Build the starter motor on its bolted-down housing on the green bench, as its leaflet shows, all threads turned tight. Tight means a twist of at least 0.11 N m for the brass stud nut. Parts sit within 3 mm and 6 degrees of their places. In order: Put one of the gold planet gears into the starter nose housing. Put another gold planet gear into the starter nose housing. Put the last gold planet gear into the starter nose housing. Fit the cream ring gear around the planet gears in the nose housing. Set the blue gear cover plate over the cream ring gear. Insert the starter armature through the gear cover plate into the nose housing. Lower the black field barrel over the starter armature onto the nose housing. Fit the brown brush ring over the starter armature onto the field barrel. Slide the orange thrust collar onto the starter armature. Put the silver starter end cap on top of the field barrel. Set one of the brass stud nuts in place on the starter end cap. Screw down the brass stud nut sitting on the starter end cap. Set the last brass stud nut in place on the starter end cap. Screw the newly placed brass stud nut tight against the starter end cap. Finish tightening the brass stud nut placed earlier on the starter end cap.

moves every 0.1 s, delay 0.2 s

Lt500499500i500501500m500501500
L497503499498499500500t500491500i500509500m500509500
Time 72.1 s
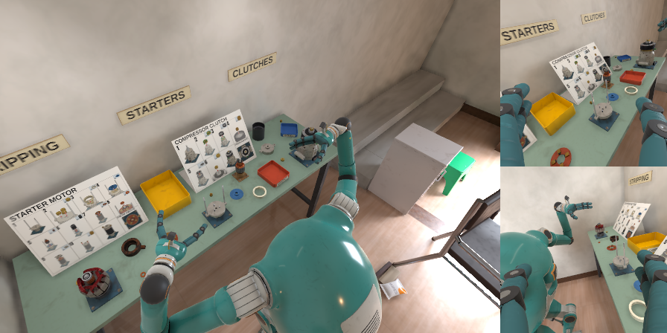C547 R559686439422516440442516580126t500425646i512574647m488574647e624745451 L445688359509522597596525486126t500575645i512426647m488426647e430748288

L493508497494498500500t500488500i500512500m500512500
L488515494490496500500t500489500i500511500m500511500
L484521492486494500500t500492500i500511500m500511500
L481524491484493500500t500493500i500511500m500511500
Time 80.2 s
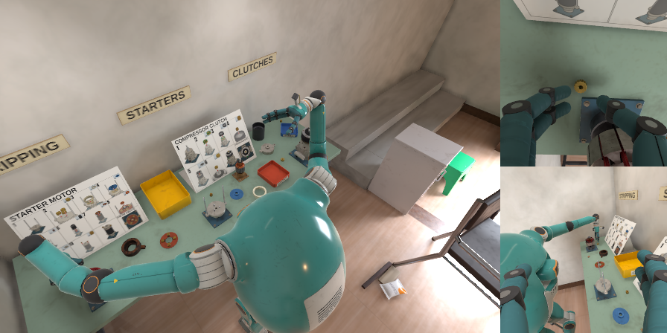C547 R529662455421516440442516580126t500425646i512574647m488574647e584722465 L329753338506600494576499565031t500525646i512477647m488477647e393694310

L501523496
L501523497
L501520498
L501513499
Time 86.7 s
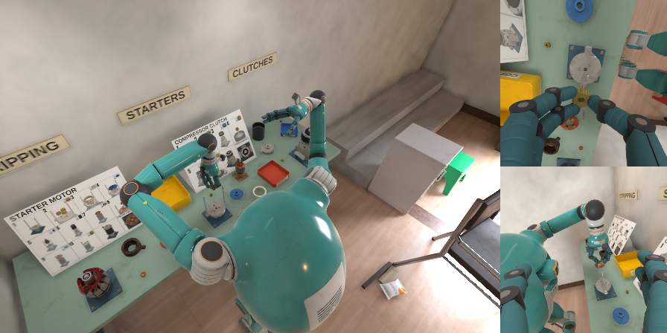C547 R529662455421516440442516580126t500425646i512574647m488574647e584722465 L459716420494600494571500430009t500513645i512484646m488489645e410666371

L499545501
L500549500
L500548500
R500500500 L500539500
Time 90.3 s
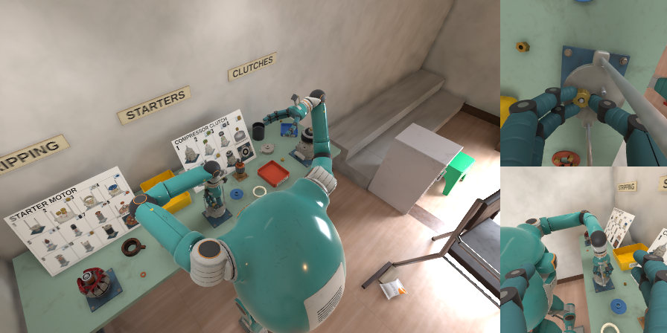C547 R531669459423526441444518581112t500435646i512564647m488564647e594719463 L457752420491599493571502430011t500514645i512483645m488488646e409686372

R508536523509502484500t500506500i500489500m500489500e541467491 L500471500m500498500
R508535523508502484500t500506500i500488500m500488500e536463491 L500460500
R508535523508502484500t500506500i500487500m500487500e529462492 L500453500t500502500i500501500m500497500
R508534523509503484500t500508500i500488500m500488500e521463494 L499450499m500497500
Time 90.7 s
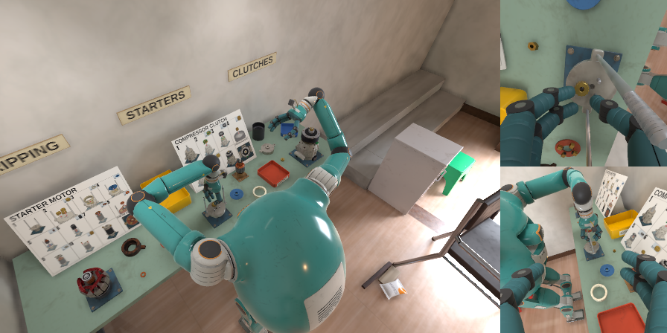C547 R534685470431550447450521584091t500443646i512551647m488551647e612705459 L458739421491599494571502430015t500516645i512482646m488486646e409679372

R508533523510503484500t500508500i500488500m500488500e514467496 L496451497501499500500t500502500i500501501
R508533524509503484500t500509500i500488500m500488500e505476500 L487460490506497502500
R507532524509503484500t500509500i500488500m500488500e500483502 L477470483511494504500
R506532522510503484500t500509500i500488500m500488500e498486503 L471481478514493505500
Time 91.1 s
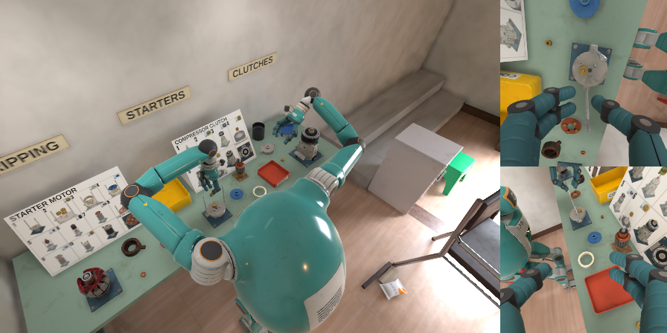C547 R539700480444571457459521589067t500452646i512536647m488536647e618692457 L455718419490599498573506431018t500518645i512482646m488483646e407667368

R507533522510504484500t500510500i500495500m500495500e499487502 L469488476515493505500
R507535523510504485500t500512500i500495500m500495500 L468491476515493505500
R507536524510503485500t500512500i500497500m500497500 L468491476515493504500
R507537523510503485500t500502500i500499500m500499500 L466491474515492504500
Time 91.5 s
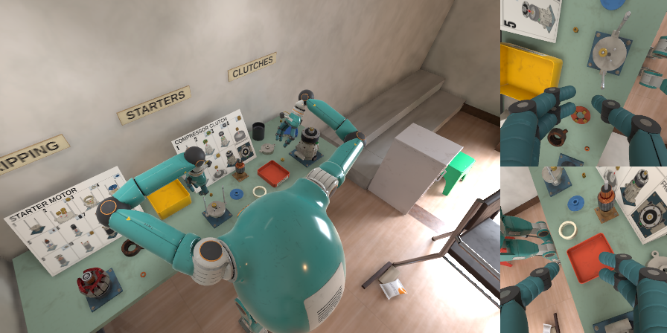C547 R542716491461587470468517593045t500464646i512527647m488527647e617686459 L442711409483597519578525443019t500519645i512482646m488483646e397663347

R507539523510504485500t500506499i500493499m500493499 L463492473514491504500e493494432
R507539523511504486500t500504500i500499500m500499500 L461494472510491503500
R507540522511504486500t500507499i500496499m500496499 L460497471506490503500
R506542521510504486500t500514496i500491497m500491497 L460501470503489504500
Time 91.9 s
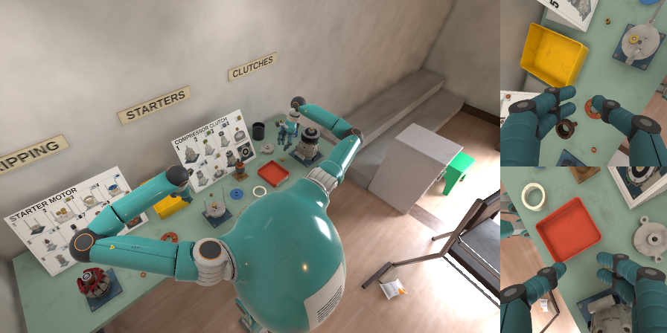C547 R547735503484598488477508597032t500473645i512522646m488522646e613685462 L423707396474589536583540462019t500519645i512482646m488483646e394661319

R505540520510503488500t500501500i500502500m500502500 L459502471501489504500
R504534514507502492500 L459503471501489504500
R502526507504501495500i500506502m500506502 L459504471502489505500
R501514502 L461504471502489506500
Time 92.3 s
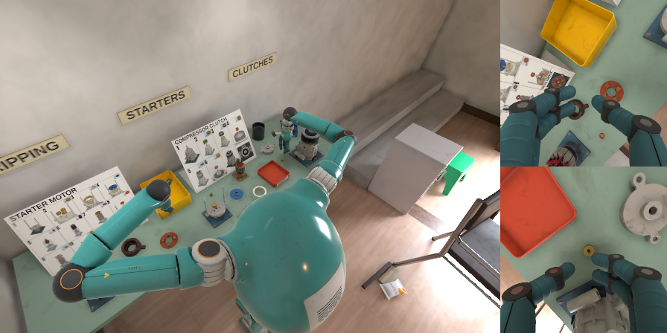C547 R549750510498600498481501598026t500477644i512521646m488521646e609692464 L407708385464587534586545476019t500519645i512482646m488483646e398660296

L462504473502490506500
L469503478502492504500
L479502484501494503500
L489501492
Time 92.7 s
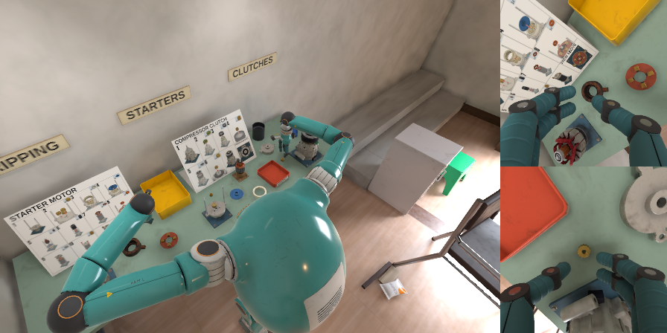C547 R549754510500600500481500598031t500475645i512524647m488524647e608694464 L390710373453583531585552490019t500519645i512483646m488483646e406656282

hold
hold
L500500500
R500502500
R500509500
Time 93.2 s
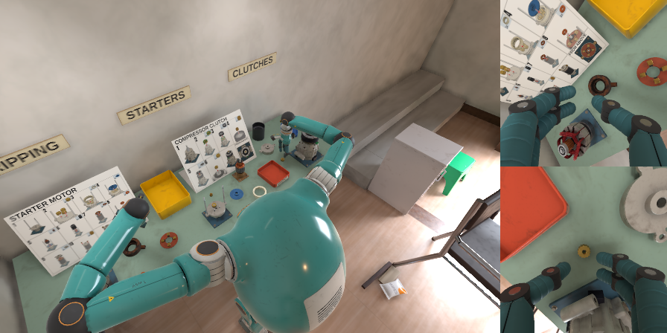C547 R549754510500600500481500598031t500475645i512524647m488524647e608694464 L387710371451582530584553492019t500519645i512483646m488483646e408655280

R499518499
R499523499
R500525500
R500521500
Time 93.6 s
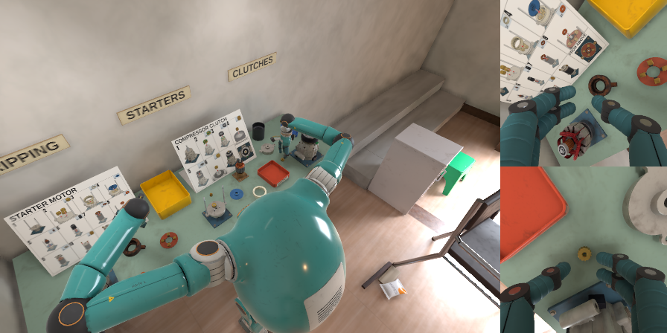C547 R549759510500600500481500598031t500475645i512524647m488524647e608697464 L387710371451582530584553492019t500519645i512483646m488483646e408655280

R500513500
R500506500
hold
hold
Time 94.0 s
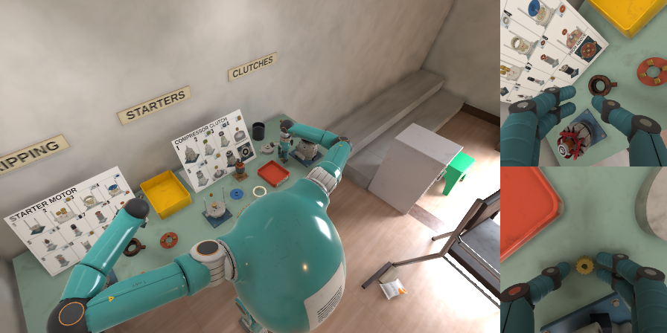C547 R549766510500600500481500598031t500475645i512523647m488523647e607700464 L387710371451582530584553492019t500519645i512483646m488483646e408655280

Rt500503500i500496500m500496500
Rt500511500i500488500m500488500
R500502499t500511500
Rt500501500i500499500m500499500
Rt500505498i500496498m500496498
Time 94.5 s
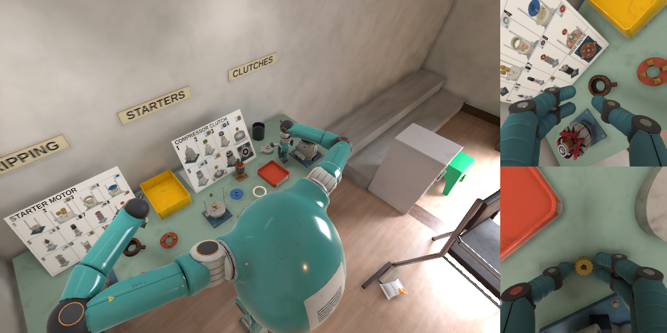C547 R549766510499600500481499598019t500481645i512517647m488517647e607700464 L387710371451582530584553492019t500519645i512483646m488483646e408655280

Rt500509496i500493497m500493497
Rt500512496i500490497m500490497
Rm500492497
Rt500510496
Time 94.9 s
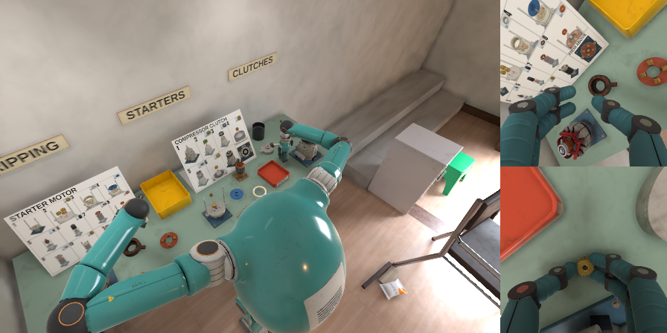C547 R549767510499600500481500598011t500485644i512514646m488513645e607700464 L387710371451582530584553492019t500519645i512483646m488483646e408655280

Ri500491497
Rm500493498
R500500500
R500495500e500501500
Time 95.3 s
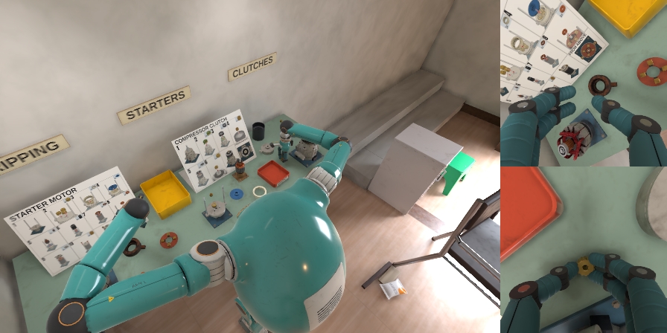C547 R549767510499600500481500598010t500486644i512514646m488512645e607700464 L387710371451582530584553492019t500519645i512483646m488483646e408655280

R500488499
R499478496500502500500
R498470491500504500500
R494468479499508500500
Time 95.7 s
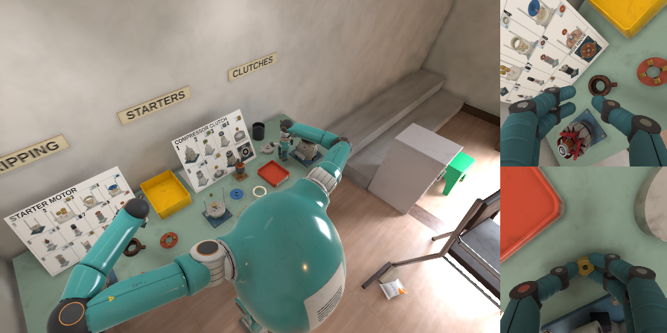C547 R549763510500600500482500598010t500486644i512514646m488513646e608698464 L387710371451582530584553492019t500519645i512483646m488483646e408655280

R490469468499513500500
R487471461499517500500
R486474458499518500500
R487476457499518500500
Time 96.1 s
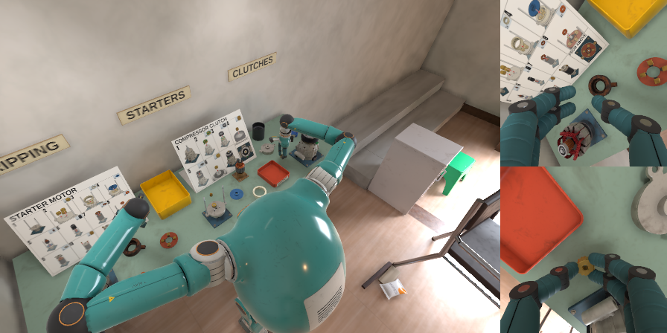C547 R546749499499600500497500600010t500486644i512514646m488513646e611690463 L387710371451582530584553492019t500519645i512483646m488483646e408655280

R487476457498518500500e500492500
R486476457498519500500
R485476457499519500500
R484478458498518500500
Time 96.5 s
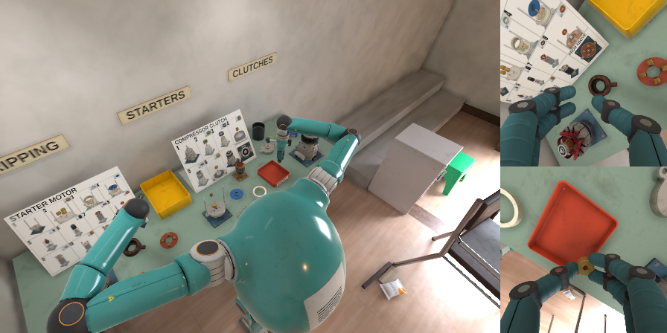C547 R539738480499600498524502597010t500486644i512514646m488513646e612685463 L387710371451582530584554492019t500519645i512483646m488483646e408655280

R483480460498518501500
R482483461498518500500e480498512
R481485462498518500500e475496514
R479488464499519500500e469503516
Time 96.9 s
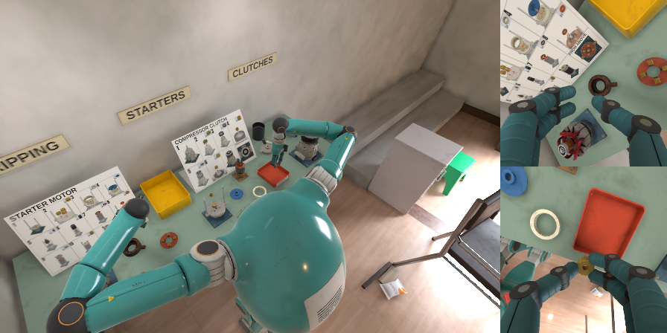C547 R532729462499600497550504587010t500486644i512514646m488513646e605684467 L387710371451582530584553492019t500519645i512483646m488483646e408655280

R478491466499519500500e464504516
R475493468498518500500e460501515
R474497470498518499500e456503514
R471498473498518499500e455499512
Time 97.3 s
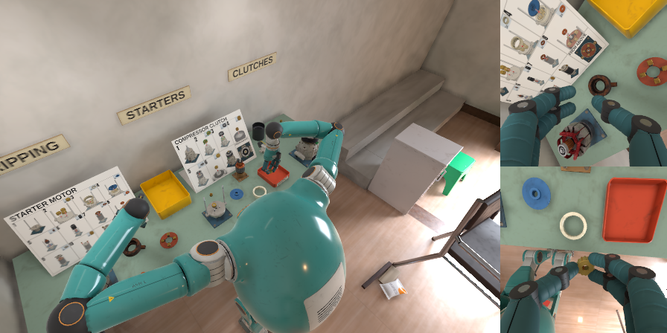C547 R523724446498600496572504569010t500486644i512514646m488513646e590685474 L387710371451582530584553492019t500519645i512483646m488483646e408655280

R469497475498519500500e454496508
R468495477498519500500e453495505
R467494479499518500500e454489502
R465493480499518500500e455490500
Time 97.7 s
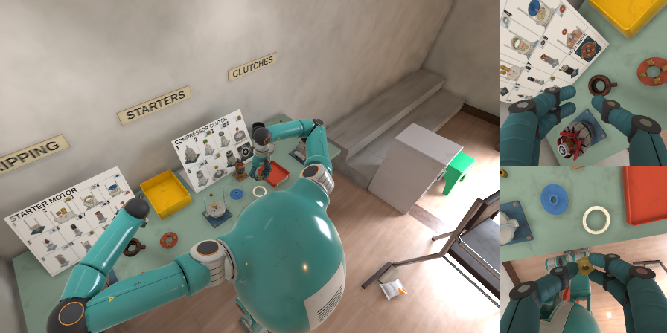C547 R510723435498600494588505547010t500486644i512514646m488513646e569684478 L387710371451582530584553492019t500519645i512483646m488483646e408655280

R464491482498518500500e455493496
R464491483498518499500e458491494
R463490484499518499500e461481492
R462489485499518500500e463481490
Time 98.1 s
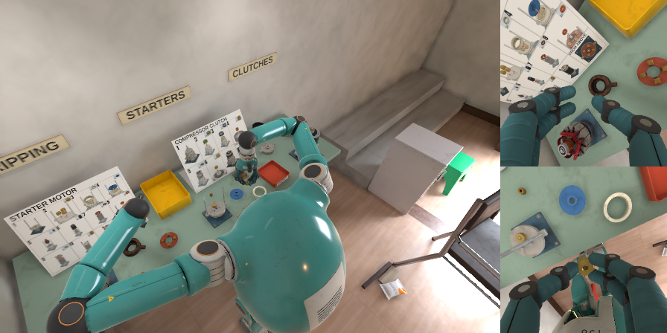C547 R495720427498600492598504521010t500486644i512514646m488513646e549680478 L387710371451582530584553492019t500519645i512483646m488483646e408655280

R461490485498518500500e464488488
R461489486498518500500e465491486
R462489486499518499500
R464492486499517499500
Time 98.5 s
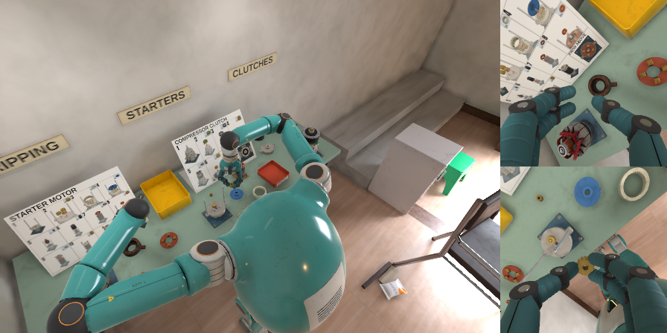C547 R475715420497600491599502490010t500486644i512514646m488513646e532673473 L387710371451582530584554492019t500519645i512483646m488483646e408655280

R467495487499516500500
R476504491499511500500
R487511495499506500500
R495509498
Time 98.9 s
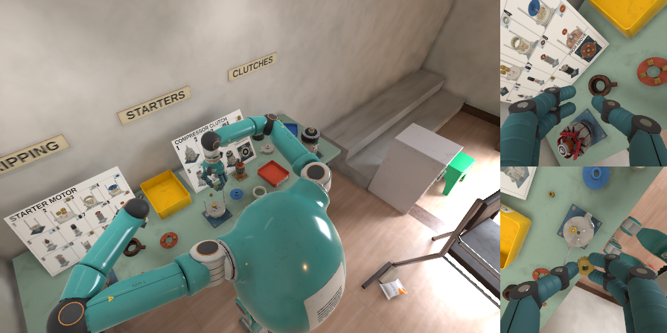C547 R461713414497599490595500468010t500486644i512514646m488513646e520671466 L387710371451582530584553492019t500519645i512483646m488483646e408655280

hold
hold
hold
R500511499
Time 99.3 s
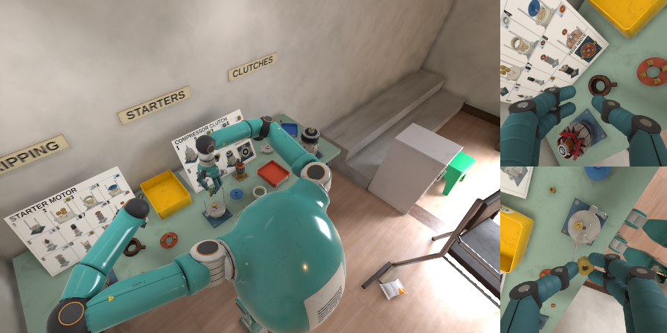C547 R460715414497599490594500466010t500486644i512514646m488513646e519672466 L387710371451582530584553492019t500519645i512483646m488483646e408655280

R501524498
R501537498
R500546499
R500550500
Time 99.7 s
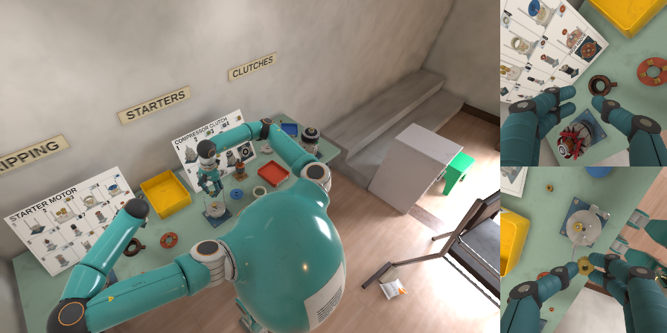C547 R460725413497599489594500466010t500486644i512514646m488513646e519678466 L387710371451582530584553492019t500519645i512483646m488483646e408655280

R500547500
R500537500
R500525500
R500512500
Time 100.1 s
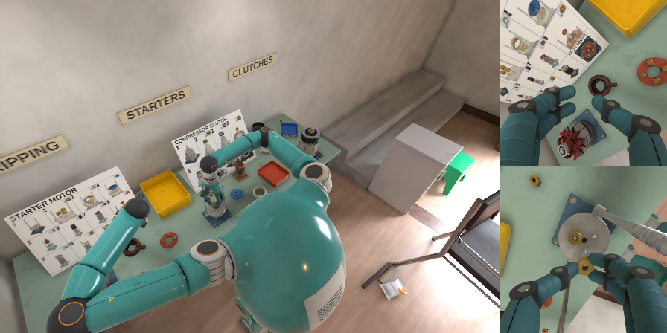C547 R460746413497599489594499466010t500486644i512514646m488513646e520689466 L387710371451582530584553492019t500519645i512483646m488483646e408655280

hold
R500500500
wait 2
R500501501
R500502501
R500504501
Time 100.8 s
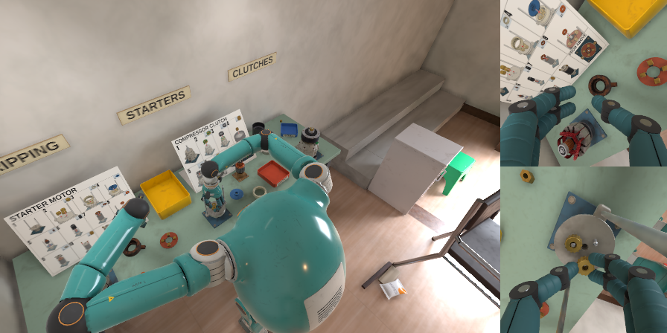C547 R460748413496599489594500466010t500486644i512514646m488513646e521691466 L387710371451582530584553492019t500519645i512483646m488483646e408655280

R500504500
R500504499
R500505499
R500505500
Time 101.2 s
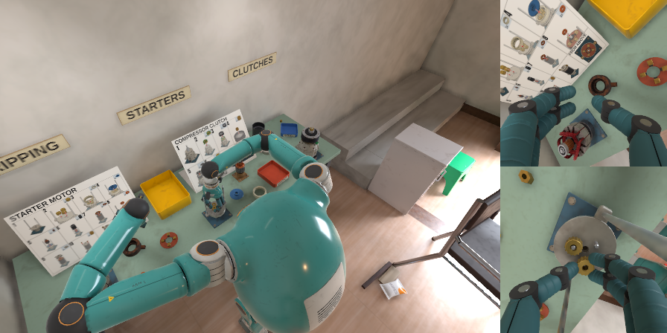C547 R460750413496599489594500466010t500486644i512514646m488513646e521692466 L387710371451582530584553492019t500519645i512483646m488483646e408655280

R500505501
R500505500
R500504500t500507497i500492497m500494497
R500503501t500509497i500491497m500493497
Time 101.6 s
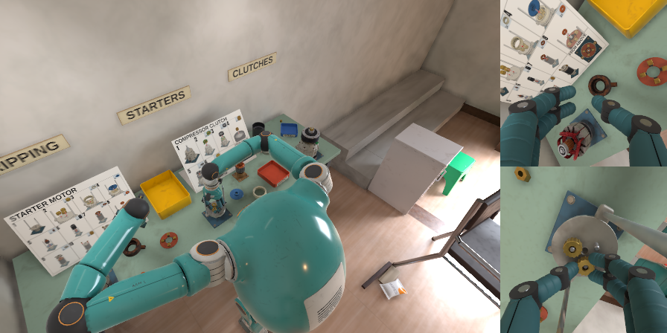C547 R460752413496599489594500466010t500486644i512514646m488513646e521693466 L387710371451582530584553492019t500519645i512483646m488483646e408655280

Rm500492497
R500500500t500510496
Rm500493497
hold
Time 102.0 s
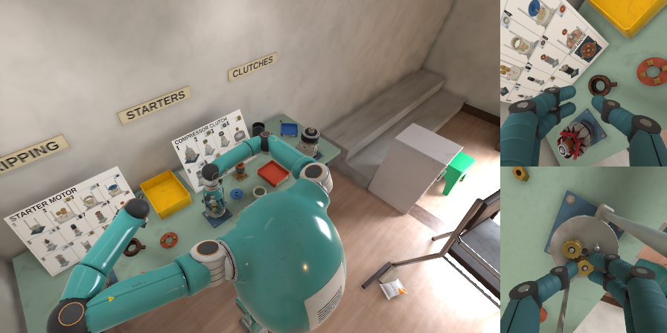C547 R460752413497599489594499466010t500485645i512513645m488512646e521693466 L387710371451582530584553492019t500519645i512483646m488483646e408655280

hold
hold
hold
Rt500509497i500492498m500494498
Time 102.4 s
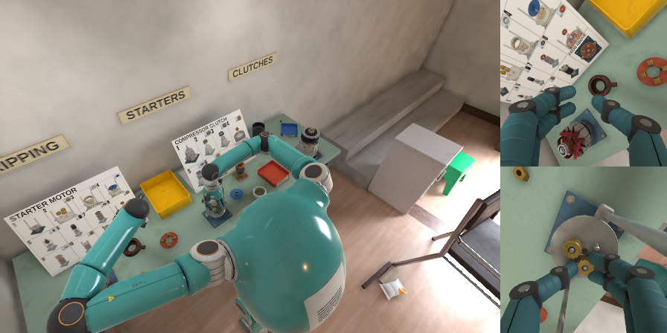C547 R460752413497599489594500466010t500485645i512514646m488512645e521693466 L387710371451582530584553492019t500519645i512483646m488483646e408655280

R500501501t500504499i500497499m500497499
Rt500499500i500501500m500501500
Rt500498500i500502500m500502500
Rt500498500i500503500m500502500
hold
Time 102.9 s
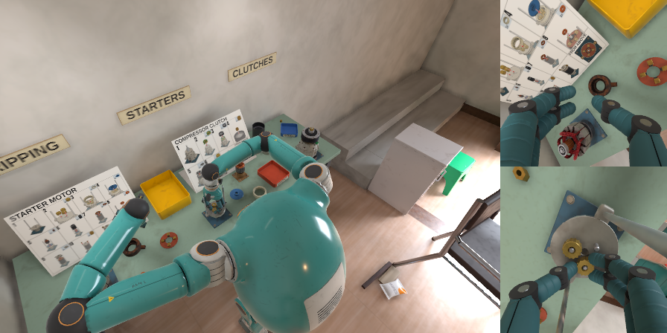C547 R460752413497599489594500466013t500483645i512514645m488514646e521693466 L387710371451582530584553492019t500519645i512483646m488483646e408655280

hold
R500496500t500499500
R500491500
R499482500
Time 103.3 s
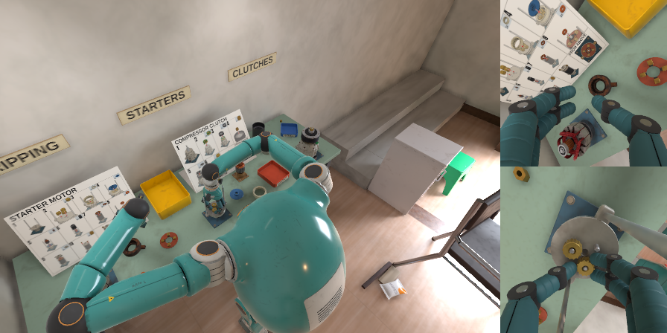C547 R460751413497599489594500466016t500482645i512516645m488515646e521693466 L387710371451582530584553492019t500519645i512483646m488483646e408655280

R500475500m500502500
R500466500t500499500i500501501m500503500
R500457500i500502501
R501452500m500502501
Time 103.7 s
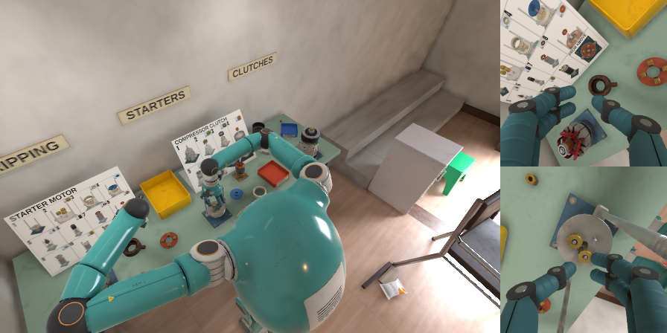C547 R460741413496599489594500466018t500482645i512517646m488516646e520687466 L387710371451582530584553492019t500519645i512483646m488483646e408655280

R502451501t500497501i500503501m500503501
R511458508502501501500t500494500i500506500m500506500
R523469517506502503500m500505500
R533481524508503505500t500496500
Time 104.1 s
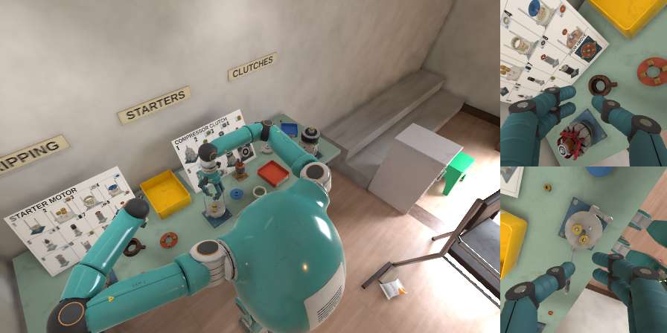C547 R462720415495599491594501466024t500479645i512520647m488520647e521675467 L387710371451582530584553492019t500519645i512483646m488483646e408655280

R539490527508504505500
R541495528506504505500
R540496529505504505500
R539497529505504505500
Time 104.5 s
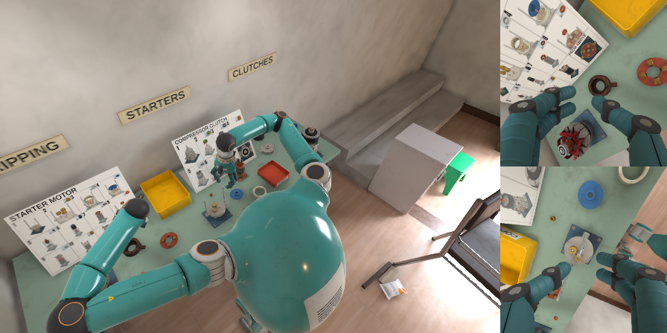C547 R479715426487599503591513461031t500475645i512524646m488523646e539670475 L387710371451582530584553492019t500519645i512483646m488483646e408655280

R538496527505504505500
R532497523504503504500
R524498517504502503500e539491499
R514499510e523493498
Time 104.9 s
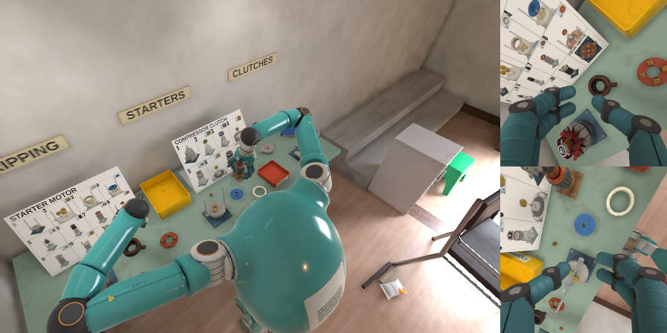C547 R495713438480597511588523458031t500475645i512524646m488523646e563669478 L387710371451582530584553492019t500519645i512483646m488483646e408655280

R505499503501501500500
hold
R499500500
hold
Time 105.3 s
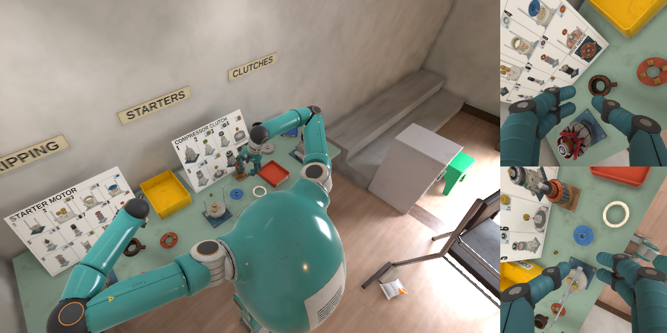C547 R498713440478597513587525457031t500475645i512524646m488523646e569667477 L387710371451582530584553492019t500519645i512483646m488483646e408655280

B499498502
B498493506
B497487510
B495481515
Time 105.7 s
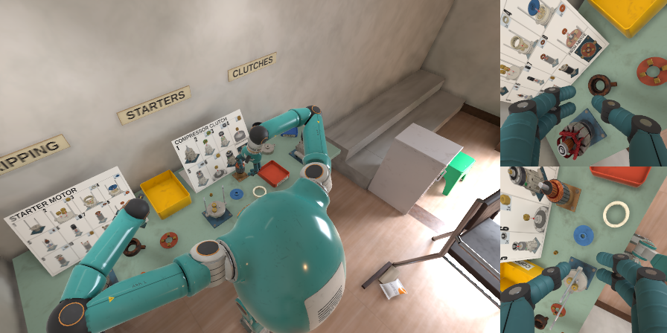C547 R499713440479597513587525458031t500475645i512524646m488523646e569667478 L388710370451582529584553493019t500519645i512483646m488483646e409655280

B494476520
B493472524
B492469526
B491467528
